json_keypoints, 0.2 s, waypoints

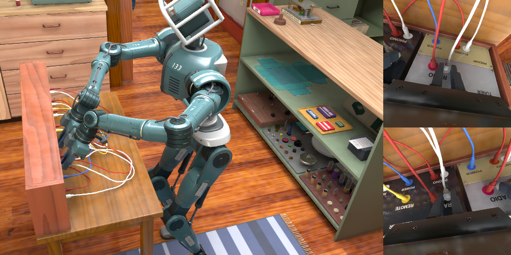R 592 132 1012, 57 1 -82, -1 100 1, 17. L 591 264 1019, 57 0 -82, 1 100 0, 17. Base. Camera 606 1405 1979, -32 -75 -58, -94 34 7
{"right": {"points": [523.9, 130.2, 1110.8, 592.4, 113.1, 1012.0, 592.1, 150.3, 1012.3]}, "left": {"points": [522.9, 264.7, 1118.0, 590.9, 282.8, 1019.0, 590.7, 245.6, 1019.0]}, "base": [0.0, 0.0, 0.000]}

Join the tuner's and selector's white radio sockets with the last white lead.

{"right": {"points": [488.9, 121.8, 1150.8, 557.5, 88.0, 1051.9, 556.9, 158.2, 1052.4]}, "left": {"points": [481.1, 268.5, 1147.4, 550.0, 303.6, 1049.2, 549.6, 233.4, 1048.9]}, "base": [0.3, 0.1, -0.001]}
